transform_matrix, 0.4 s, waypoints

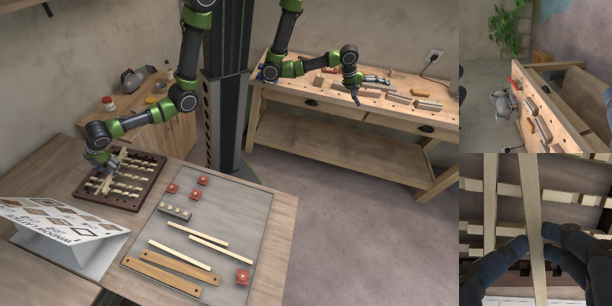R 102 -690 94, 7 13 -99, 48 86 15, 7, tips 0 -13 144, 12 12 147, -12 12 146. L 402 520 317, 66 62 -42, -30 -28 -91, 126, tips 0 75 145, 12 -74 147, -12 -74 147. Base. Camera 835 -545 882, -56 35 -75, 49 87 4
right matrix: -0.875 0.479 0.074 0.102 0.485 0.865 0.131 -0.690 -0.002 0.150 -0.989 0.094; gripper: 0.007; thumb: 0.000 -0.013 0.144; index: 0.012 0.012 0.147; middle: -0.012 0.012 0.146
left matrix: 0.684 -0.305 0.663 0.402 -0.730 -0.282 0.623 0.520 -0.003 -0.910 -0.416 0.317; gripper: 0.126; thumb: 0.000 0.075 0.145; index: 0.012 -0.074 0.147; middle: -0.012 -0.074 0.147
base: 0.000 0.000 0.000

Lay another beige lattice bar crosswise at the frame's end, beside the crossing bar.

right matrix: -0.746 0.660 0.093 0.040 0.666 0.737 0.111 -0.744 0.005 0.144 -0.989 0.073; gripper: 0.000; thumb: 0.000 0.016 0.128; index: 0.012 -0.014 0.134; middle: -0.012 -0.013 0.133
left matrix: 0.684 -0.305 0.662 0.402 -0.729 -0.283 0.623 0.520 -0.003 -0.909 -0.416 0.317
